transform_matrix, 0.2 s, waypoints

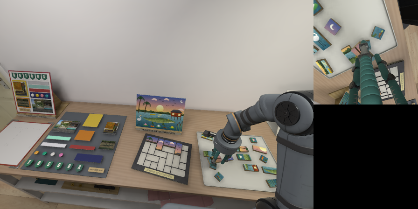R 401 -89 74, 0 -1 -100, -96 -26 0, 49. Base. Camera 23 179 776, 73 8 -67, 11 -99 0
matrix: 0.263 -0.965 0.000 0.401 -0.965 -0.263 -0.011 -0.089 0.011 0.003 -1.000 0.074; gripper: 0.049
base: 0.000 0.000 0.000

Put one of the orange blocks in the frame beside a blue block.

matrix: 0.426 -0.905 0.000 0.412 -0.905 -0.426 -0.002 -0.027 0.002 0.001 -1.000 0.074; gripper: 0.046
